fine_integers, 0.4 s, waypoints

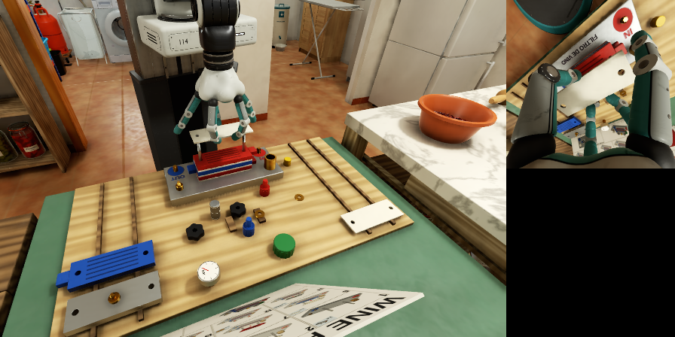R 446 -101 163, 0 0 -100, 97 -24 0, 56, tips 0 -36 146, 90 -29 145, 21 29 146, -21 29 146, -99 -32 141. Base. Camera 914 -370 481, -61 48 -63, 60 80 3
44632,-10133,16257,24751,19318,45,5574,0,-3646,14621,8972,-2938,14499,2075,2894,14584,-2060,2897,14611,-9881,-3235,14074,0,0,0

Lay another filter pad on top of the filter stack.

44632,-10133,14257,24728,19294,-48,4161,0,-2727,14313,8961,-2944,14506,1974,2293,14483,-1957,2198,14411,-10020,-3290,14008,26,-18,-1
